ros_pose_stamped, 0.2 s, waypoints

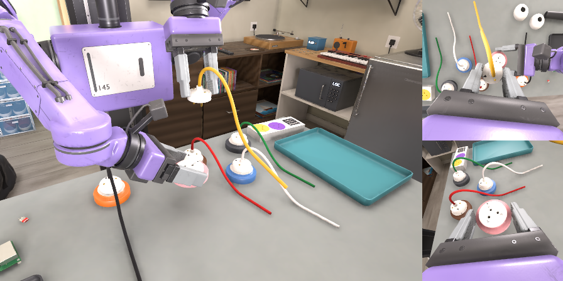R 599 -9 91, -6 83 -56, 100 7 -1, 74. L 570 28 238, 39 -5 -92, -11 -99 1, 43. Camera 1005 -191 405, -76 43 -49, 48 88 3
right_pose: {position: {x: 0.5991, y: -0.0091, z: 0.0908}, orientation: {x: -0.605, y: -0.643, z: -0.319, w: 0.346}}
right_gripper: {position: 0.0739}
left_pose: {position: {x: 0.5701, y: 0.0276, z: 0.2378}, orientation: {x: 0.979, y: -0.051, z: 0.198, w: 0.017}}
left_gripper: {position: 0.0434}

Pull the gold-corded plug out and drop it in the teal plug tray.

right_pose: {position: {x: 0.5995, y: -0.0099, z: 0.0266}, orientation: {x: -0.605, y: -0.640, z: -0.319, w: 0.351}}
right_gripper: {position: 0.0640}
left_pose: {position: {x: 0.5683, y: 0.1315, z: 0.2126}, orientation: {x: 0.981, y: -0.001, z: 0.192, w: 0.004}}
left_gripper: {position: 0.0334}
